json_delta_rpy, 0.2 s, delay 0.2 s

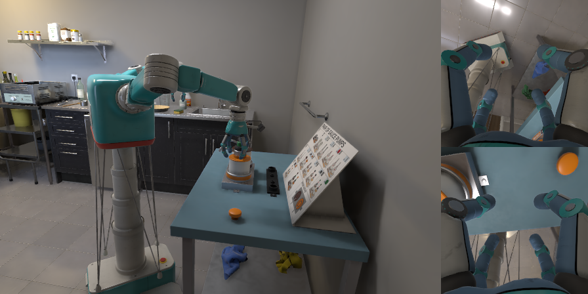R 324 -548 198, 0 0 -100, -100 1 0, 61, tips 0 -37 123, 37 0 123, 0 37 123, -38 0 123. L 435 385 282, 0 0 -100, 88 48 0, 70, tips 0 42 123, 41 0 123, 0 -41 123, -42 0 123. Base. Camera -171 -1313 500, 47 83 -29, 88 -48 4

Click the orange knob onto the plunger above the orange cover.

{"right": {"position": {"x": -17.6, "y": -30.7, "z": -30.6}, "grip": 0.49}}
